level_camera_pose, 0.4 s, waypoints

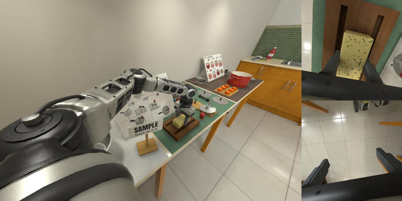R 394 70 -165, 0 100 0, -67 0 74, 110. L 192 458 455, -1 100 0, -59 0 81, 50. Base. Head 48 34. Camera 503, 0 56 83, 100 0 0
R599518209500600500433500574110 L548614364499600500441500581050 B500500500 E500500

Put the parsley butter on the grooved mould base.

R598518209 L548615364499600500441500580047 E499500
